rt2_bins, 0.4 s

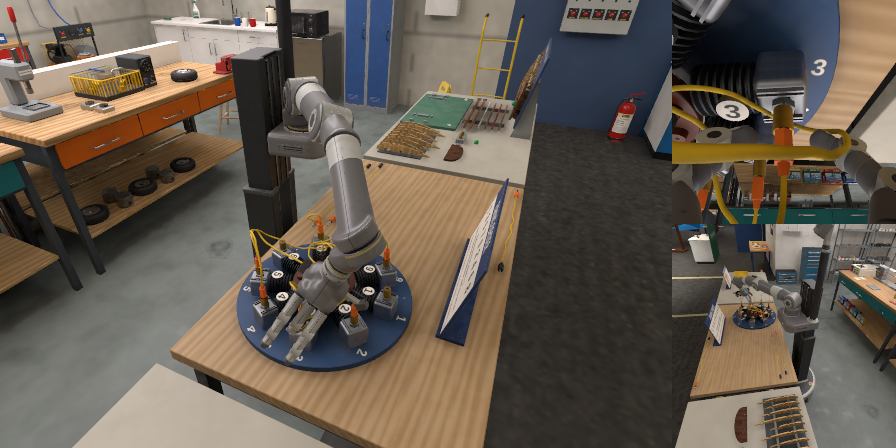R 298 -677 954, -48 0 -88, -7 -100 4, 45, tips 0 -35 170, 30 116 164, 0 33 173, -30 115 165. Base. Camera 571 -1275 1644, -25 79 -56, 96 29 0

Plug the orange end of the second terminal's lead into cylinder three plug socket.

0 128 128 128 128 128 128 127 128 129 128 128 129 127 128 132 128 128 131 126 128 128 128
